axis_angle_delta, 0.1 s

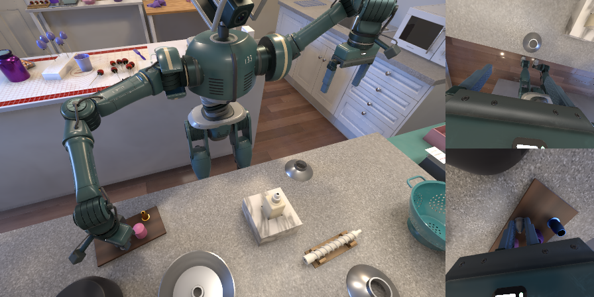R 488 -487 24, -1 0 -100, -58 -82 0, 19. L 367 267 356, 0 0 -100, 0 -100 0, 110. Base. Camera 808 -284 705, -64 24 -73, 34 94 1

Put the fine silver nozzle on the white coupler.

right position: 0.0 0.0 1.2; gripper: 0.0
base: 0.0 0.0 0.0
